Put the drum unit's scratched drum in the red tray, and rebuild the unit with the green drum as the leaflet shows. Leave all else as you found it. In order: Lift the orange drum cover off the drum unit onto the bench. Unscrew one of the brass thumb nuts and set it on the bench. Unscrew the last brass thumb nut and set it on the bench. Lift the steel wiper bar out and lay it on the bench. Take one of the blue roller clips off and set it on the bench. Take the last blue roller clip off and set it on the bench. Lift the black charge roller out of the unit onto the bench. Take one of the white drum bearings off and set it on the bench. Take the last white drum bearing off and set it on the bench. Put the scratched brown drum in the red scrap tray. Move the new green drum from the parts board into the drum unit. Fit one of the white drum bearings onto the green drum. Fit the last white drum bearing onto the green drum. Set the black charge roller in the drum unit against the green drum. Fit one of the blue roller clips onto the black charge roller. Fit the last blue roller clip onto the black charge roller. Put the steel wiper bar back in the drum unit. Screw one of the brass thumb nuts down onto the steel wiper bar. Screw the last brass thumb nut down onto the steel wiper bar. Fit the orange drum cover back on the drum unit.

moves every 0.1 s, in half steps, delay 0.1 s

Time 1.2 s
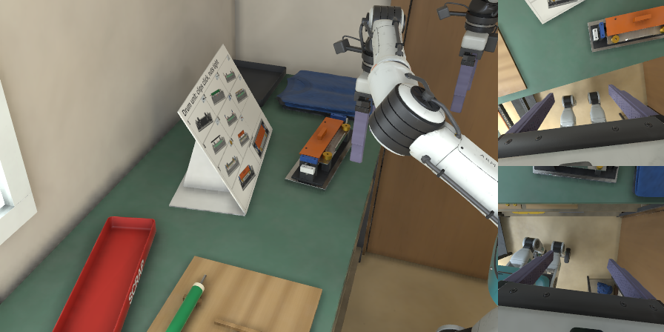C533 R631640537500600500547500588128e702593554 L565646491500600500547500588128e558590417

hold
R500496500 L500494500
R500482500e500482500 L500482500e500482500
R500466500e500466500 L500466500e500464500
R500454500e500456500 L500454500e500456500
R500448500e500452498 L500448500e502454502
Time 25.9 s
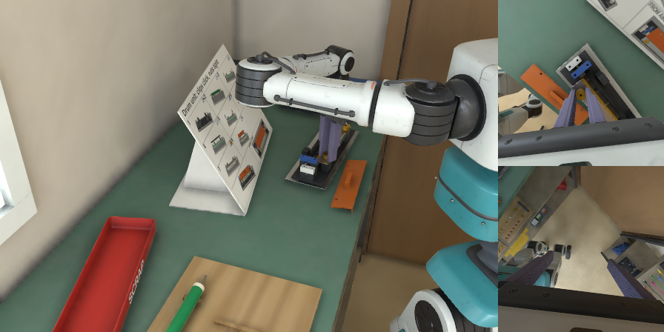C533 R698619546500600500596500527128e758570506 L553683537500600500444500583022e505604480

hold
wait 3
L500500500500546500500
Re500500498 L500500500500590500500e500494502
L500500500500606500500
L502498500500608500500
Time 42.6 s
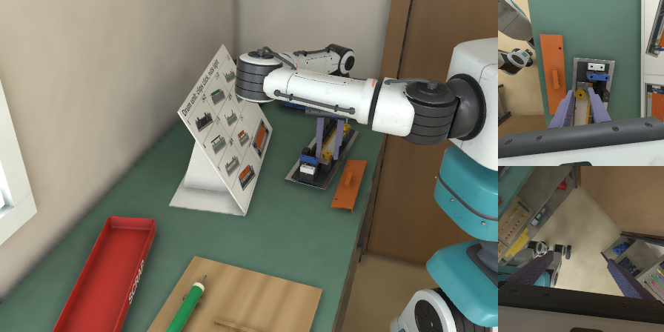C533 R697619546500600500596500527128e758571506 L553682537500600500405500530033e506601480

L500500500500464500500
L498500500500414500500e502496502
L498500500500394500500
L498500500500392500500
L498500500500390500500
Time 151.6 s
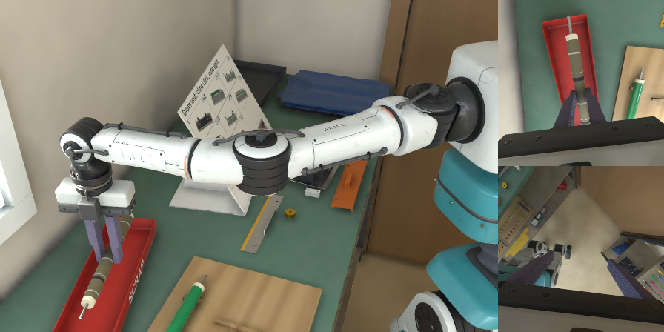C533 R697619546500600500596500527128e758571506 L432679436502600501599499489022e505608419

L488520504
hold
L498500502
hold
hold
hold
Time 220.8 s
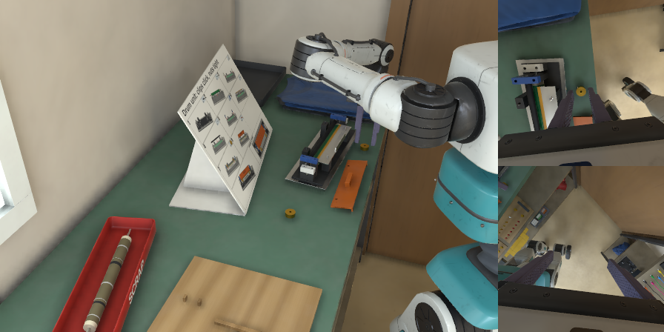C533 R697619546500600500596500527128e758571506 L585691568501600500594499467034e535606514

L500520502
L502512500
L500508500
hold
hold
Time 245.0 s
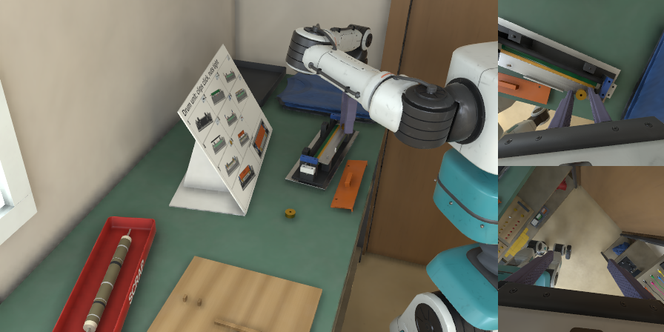C533 R697619546500600500596500527128e758571505 L572683575501600499480501598034e533601513

L500500500500430500500
L500502500500474500500
L500500500500534500500
L500500500500584500500e500498498
L500500500500606500500
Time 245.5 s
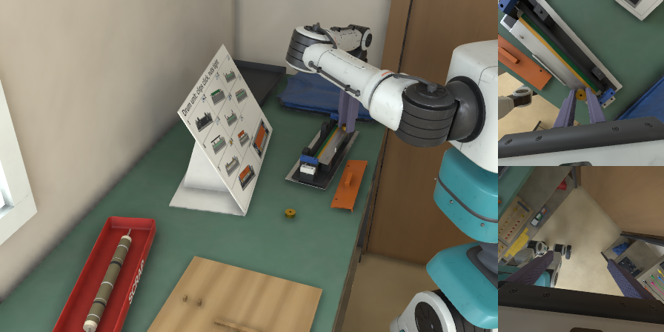C533 R697619546500600500596500527128e758570506 L572683575501600500460501592023e533600513

L500500500500608500500
L500500500500608500500
L500500500500608500500e497502496
L500500500500608500500
L500500500500608500500
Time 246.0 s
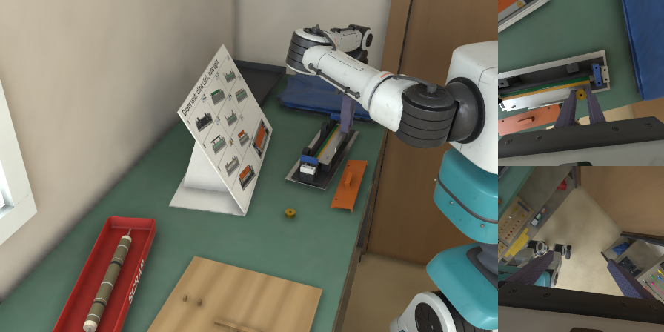C533 R697619546500600500596500527128e758571505 L572683575500600499557501582022e533601513

L500500500502608498500e498502500
L500500500502610498500
L500500500500610500500
L500500500500608500500e500504500
L500500500500608498500
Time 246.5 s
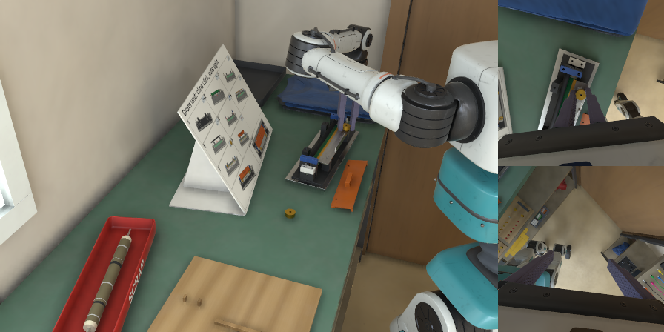C533 R697619546500600500596500527128e758571506 L572683575500600499600500494022e532602512

L500500500500608498500
L500500500502608498500e498498498
L502500500502608498500
L502500500500608500500
L502500500500608500500
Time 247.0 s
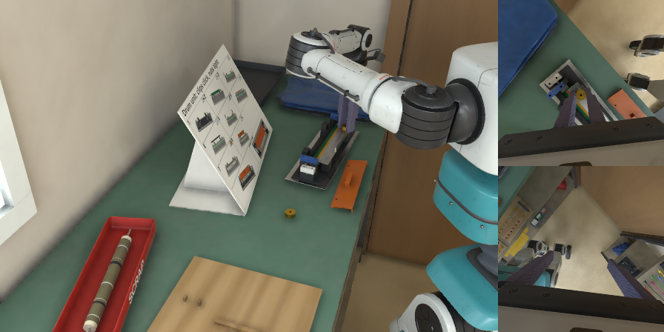C533 R697619546500600500596500527128e758571505 L571683575500600500548500412022e532603512

L502500500500610498500e500502500
L502500500500610498500
L502500500500608498500
L502500500500608498500e498504498
L502500500500608498500
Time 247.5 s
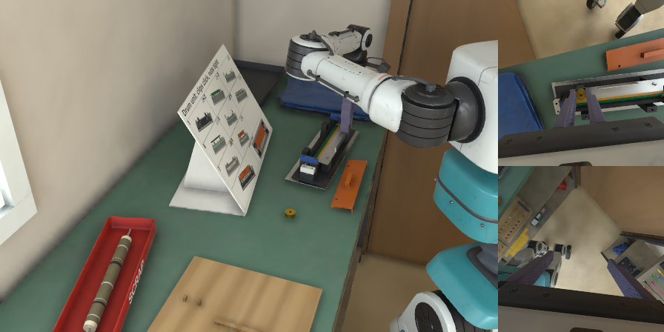C533 R697619546500600500596500527128e758571506 L571683575500600500450500413022e532604512

L502500500500608498500
L502500498502608498500e496502499
L502500498502608498500
L502500498500610498500
L502500498500602498512e498498500
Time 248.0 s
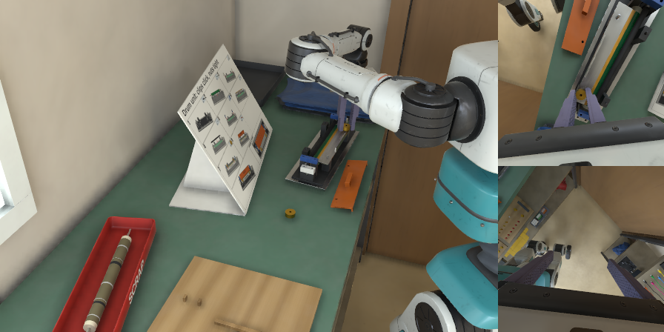C533 R697619546500600500596500527128e758571506 L572683575500600500400500497022e532605512

L502500498500568498500
L500500498500534500500
hold
L498500500
hold
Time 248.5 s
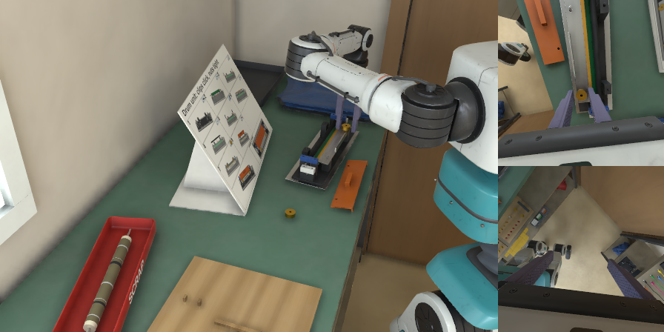C533 R698619546500600500596500527128e758571505 L572683575500600500408500540034e532605512

hold
hold
hold
L500500500500456500500
L500500500500410500500
L500500500500392500500e498496500
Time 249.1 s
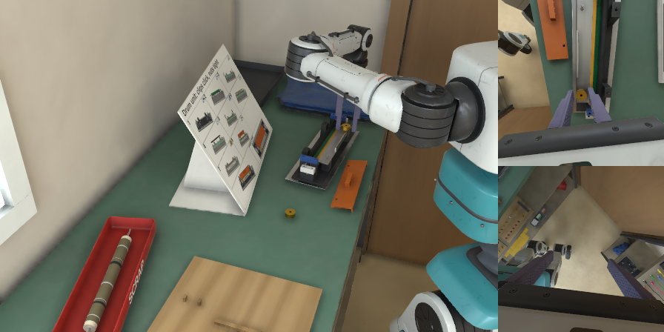C533 R697619546500600500596500527128e758571505 L572683575500600500404500528034e532605512

L500500500500392500500
L500498500500392500500
L500500500498392500500e500498502
L500500500498392500500
L500500500500392500500e500494502
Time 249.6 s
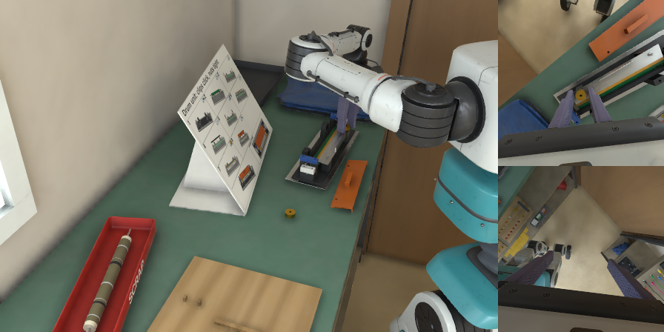C533 R697619546500600500596500527128e758570506 L572683575500600500433500426034e532605512

L500500500500392500500
L500500500500392500500
Re500500498 L500502500498390500500e502496502
Re500508502 L500500500498390500500
L500498500500392500500
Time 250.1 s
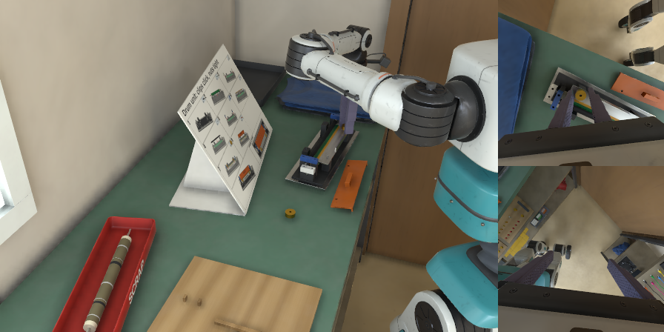C533 R697619546500600500596500527128e758570506 L572683575501600499529499404034e532604512

L500500500500392502500e502494502
L500500500498392500500
L500500500498392500500
L500500500500392500500e500496500
L500500500500392500500
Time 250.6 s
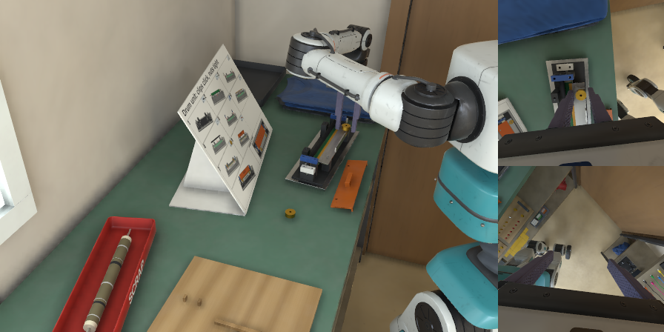C533 R697619546500600500596500527128e758571506 L572683575500600499597500474034e532603512

L500500500500392500500e502492502
L500500500498392500500
L502498500500392500500
L502498500500392500500e500496500
L500500500500392500500
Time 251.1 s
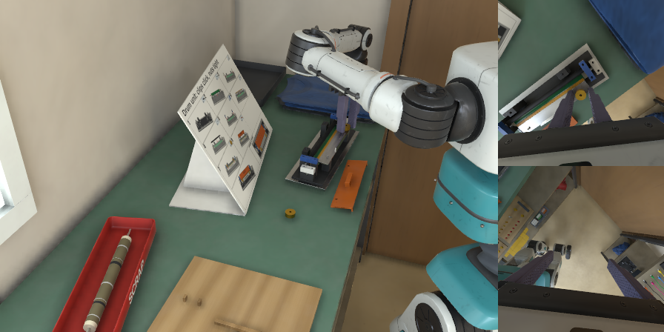C533 R697619546500600500596500527128e758571506 L572683575500600500573500568034e533602513

L500500500500392500500e502490502
L500502498500392500500
L500500500500392500500
L500500500500392500500
L500500500500398500466e502492502
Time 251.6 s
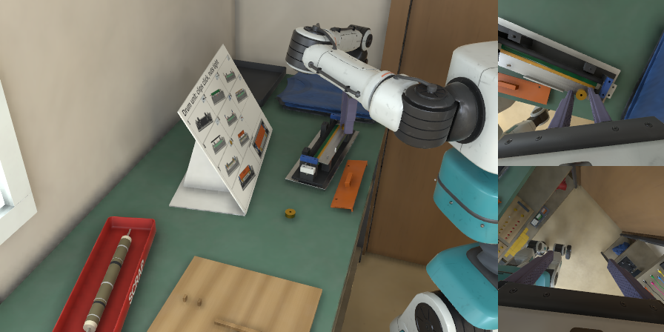C533 R697619546500600500596500527128e758571506 L572683575500600500480500598034e533600513

L500500500500430500500
L500500502500474500500
L500500500500534500500
L500500500500584500500
L500500500500606498500e498504498
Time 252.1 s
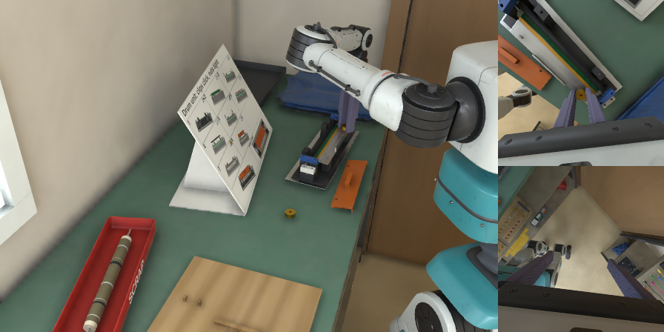C533 R697619546500600500596500527128e758571506 L572683575500600500452500588023e533600513

L500500500500610498500
L500500500500608500500
L500500500500608500500e500506500
L500500500500608500500
L500500500500608500500e502502502
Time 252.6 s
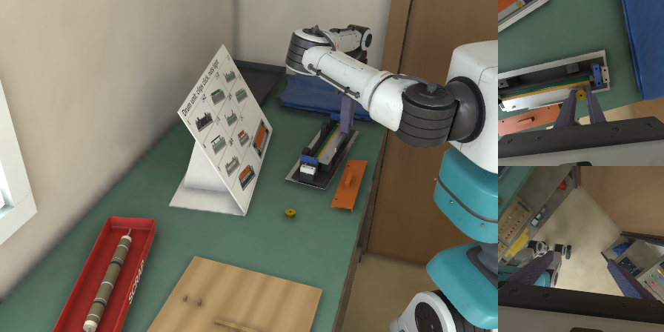C533 R697619546500600500596500527128e758571506 L572683575501600499557500582023e533601513

L500500500502610500500
L500500500502610500500
L500500500500608500500e500504500
L500500500500608500500
L500500500502608498500e495500497
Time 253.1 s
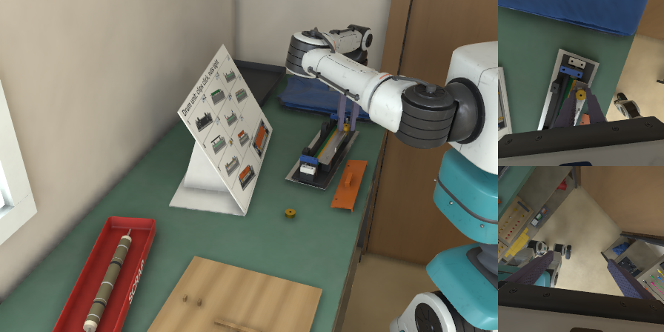C533 R697619546500600500596500527128e758571506 L572683575500600499600500494022e533603513

L500500500500608498500
L500500500500610500500
L500500500500610500500e500504500
L500500500500608498500
L502500500500608498500e497502496
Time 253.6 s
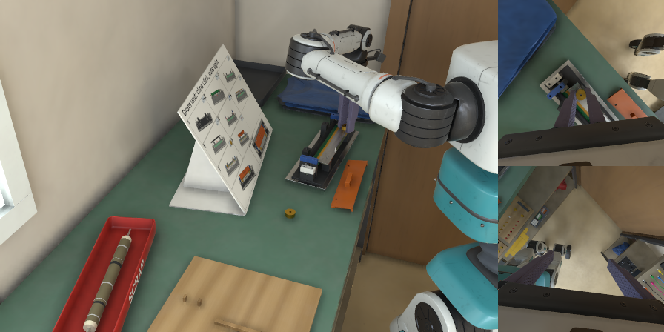C533 R697619546500600500596500527128e758571506 L571683575500600499547500412022e532604512

L502500500502608498500
L502500500502610498500e497498496
L502500500500610500500
L502500500500610500500
L502500500500610498500
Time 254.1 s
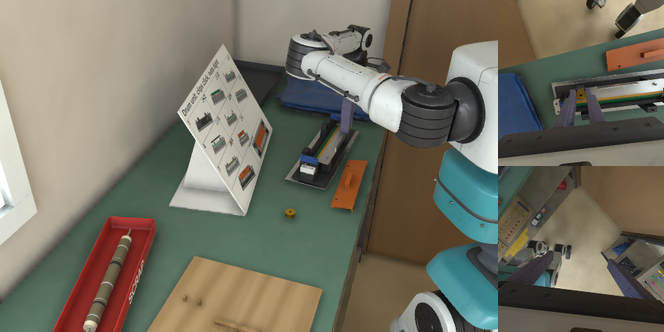C533 R697619546500600500596500527128e758571506 L572683575500600500450500414022e532604512

L500500500500602498500e498502498
L500500500502566500500
L500500500502528500500
hold
hold
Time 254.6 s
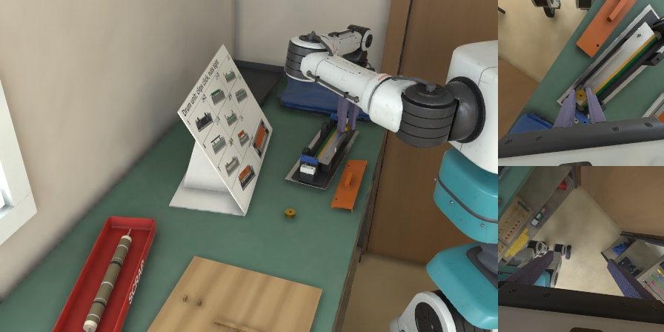C533 R697619546500600500596500527128e758571506 L572683575500600500410500456023e532605512

L500500500500528500500
L500500500500552500500
L500500500500540500500
hold
hold
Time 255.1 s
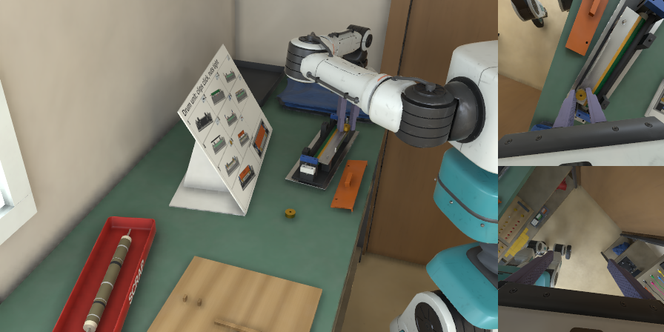C533 R697619546500600500596500527128e758571506 L572683575500600500402500478024e532605512

L500500500500528500500
L500500500500552500500e498494500
L500500500500538500500
hold
hold
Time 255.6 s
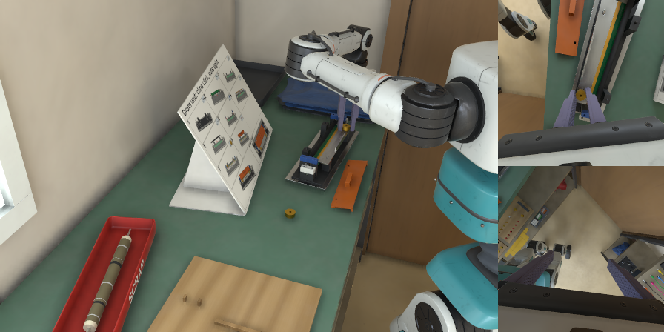C533 R697619546500600500596500527128e758571506 L572683575500600500400500504022e532605512

L500500500500526498500
L500500500500550498500
L500500500500538500500
L500500500500518500500
hold
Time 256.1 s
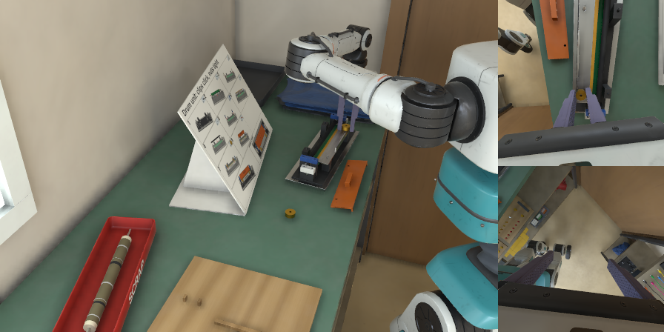C533 R697619546500600500596500527128e758571506 L572683575501600499403501525023e532605512

hold
L500498500500502500511
hold
hold
hold
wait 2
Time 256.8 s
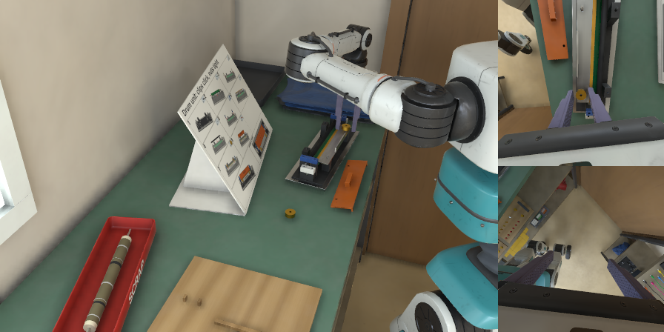C533 R697619546500600500596500527128e758571506 L572683575501600499404501528034e532605512

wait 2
L500486500
L500472498500498500500
L494466485500490500500
L483470466500478500500
L467480440500458500500e445480451
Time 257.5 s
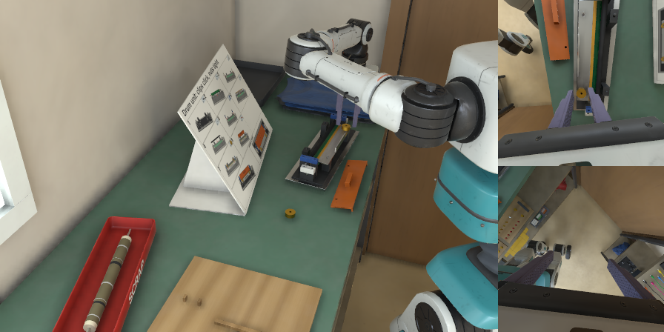C533 R698619546500600500596500527128e758571506 L572679575501600500404501527034e530603511

L456490417500440500500e432482435
L450496406498424500500e428490421
L448500402498414500500e436494418
L450502406498410500500e444496417
L453502412498408498500e452498416
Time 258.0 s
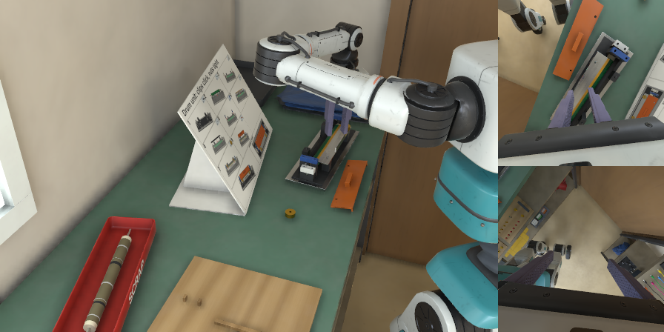C533 R697619546500600500596500527128e758571506 L559675553500600501406500467034e513599493

L456500415498408500500
L456500415498408500500
L456500417498408500500
L456500417498406500500
L456500417498406500500
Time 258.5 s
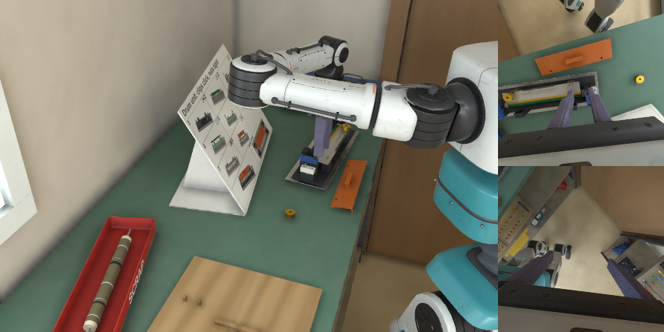C533 R697619546500600500596500527128e758571506 L547675529500600501464501407034e502600469

L456502415498408498500
L453502410498410498500
L450502406498410500500
L451512408498416500500
L456524415498426500500
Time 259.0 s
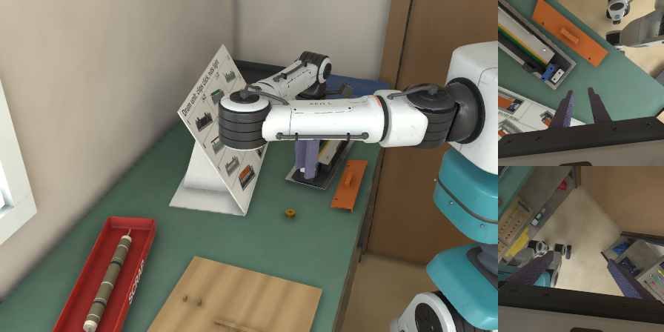C533 R697619546500600500596500527128e758571506 L535675508500600501541501409034e500604438

L467546440498442500500
L481560466498460500500
L492552485498480500500
L497534496
L500516500
